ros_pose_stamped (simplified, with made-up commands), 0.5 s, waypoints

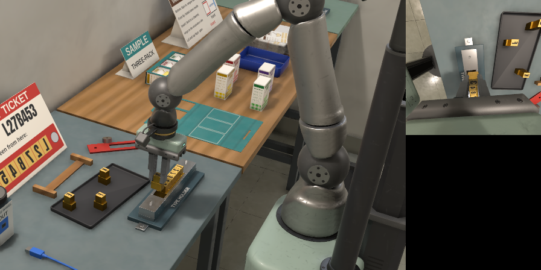R 405 88 98, 1 0 -100, 100 0 1, 18. Camera -136 1318 1006, 29 -81 -50, -92 -39 10
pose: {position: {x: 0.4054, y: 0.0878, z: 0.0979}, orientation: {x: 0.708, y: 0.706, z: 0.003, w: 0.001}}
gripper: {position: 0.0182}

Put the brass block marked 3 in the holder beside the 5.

pose: {position: {x: 0.3996, y: 0.0839, z: 0.0834}, orientation: {x: 0.708, y: 0.707, z: 0.001, w: -0.002}}
gripper: {position: 0.0002}
